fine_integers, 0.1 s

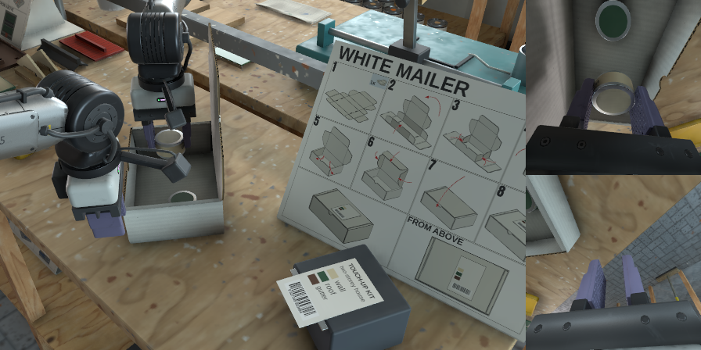R 392 -262 133, -2 8 -100, 27 -96 -8, 24. L 409 -43 115, -1 0 -100, -96 -27 1, 47. Base. Camera 660 -738 604, -11 78 -62, 99 13 0
39150,-26238,13262,-30286,-4259,161,2429,40940,-4261,11482,25022,-18937,-82,4652,0,0,0

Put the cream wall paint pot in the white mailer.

39146,-26213,13274,-30275,-4259,167,2429,42253,-4650,11531,25053,-18972,25,4171,11,-9,-1
